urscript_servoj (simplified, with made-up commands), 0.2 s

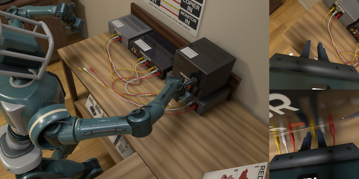R joints 101 36 -112 66 90 -54 32, 682 -280 45, 48 0 -88, 1 -100 0, 19. L joints 133 71 -106 123 -96 100 -99, 415 354 204, 42 28 -86, 57 -82 0, 23. Torso joints 255. Base. Camera 1 -793 993, 39 55 -73, 83 -56 2
right: servoj([1.7702, 0.6269, -1.9621, 1.1448, 1.5708, -0.9496, 0.5537])
right: rq_move(210)
left: servoj([2.3176, 1.2439, -1.8474, 2.1524, -1.6710, 1.7481, -1.7241])
left: rq_move(202)
set_torso([0.255])
set_base([0.000, 0.000, 0.0000])

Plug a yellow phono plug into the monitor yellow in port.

right: servoj([1.7703, 0.6270, -1.9618, 1.1436, 1.5717, -0.9497, 0.5529])
right: rq_move(196)
set_base([0.000, 0.000, 0.0004])
